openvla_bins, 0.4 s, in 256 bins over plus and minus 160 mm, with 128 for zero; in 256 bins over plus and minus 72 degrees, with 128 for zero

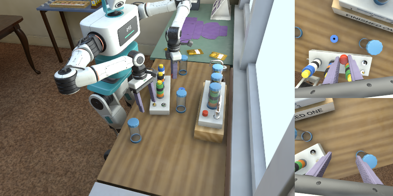R 2 33 1131, 20 80 57, -65 54 -53, 80. L 153 -133 1307, 7 75 66, 16 65 -75, 26. Base. Camera 946, -7 -75 -66

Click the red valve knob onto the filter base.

83 165 100 134 112 127 158 73 148 84 128 128 128 0 128 128 128
